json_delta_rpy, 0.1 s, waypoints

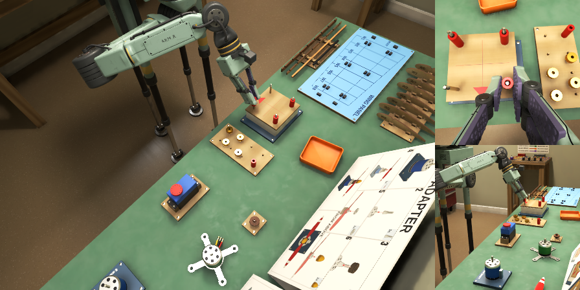R 633 8 961, 55 9 -83, 16 -99 -1, 14. Camera 1095 -364 1648, -47 24 -85, 56 83 -8

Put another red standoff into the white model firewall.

{"arm": {"position": {"x": -0.1, "y": 0.3, "z": -18.0}, "grip": 0.10}}
